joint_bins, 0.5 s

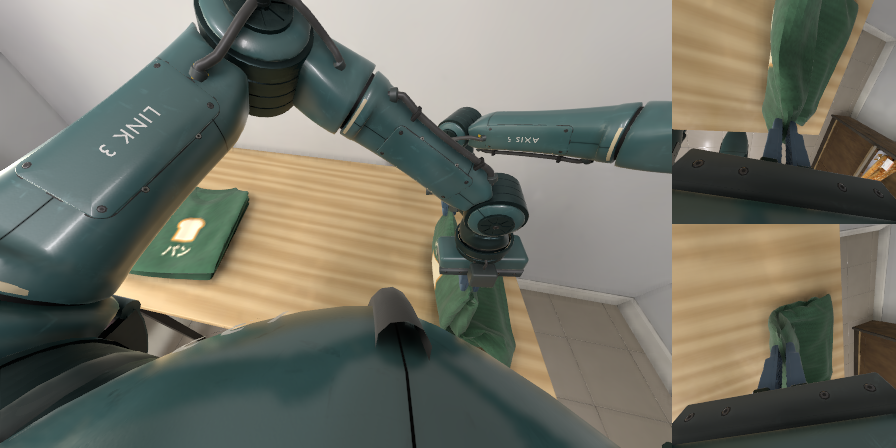R joints 101 21 -119 75 -84 81 -129, 542 -180 173, 0 -27 -96, 1 -96 27, 7. L joints 110 -14 -117 90 110 -44 96, 337 -190 183, 1 -29 -96, 1 -96 29, 7. Torso joints 454. Base. Head 12 50. Camera 105 16 578, 63 13 -77, 21 -98 0

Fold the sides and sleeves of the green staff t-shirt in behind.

128 132 127 130 127 127 126 15 126 124 130 122 129 125 127 14 128 128 136 128 128 128
